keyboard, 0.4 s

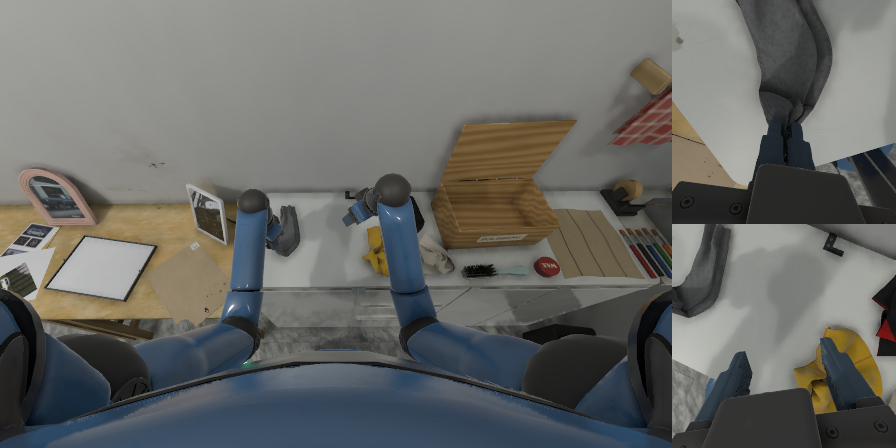R 64 623 421, -24 91 35, 82 0 57, 70. L -210 751 396, 0 100 1, 84 0 -54, 8. Base. Head 0 58. Camera 832, 0 85 53, 100 0 0

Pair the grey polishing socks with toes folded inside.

L> d10 f7 w18 k8 q3 j4 x2
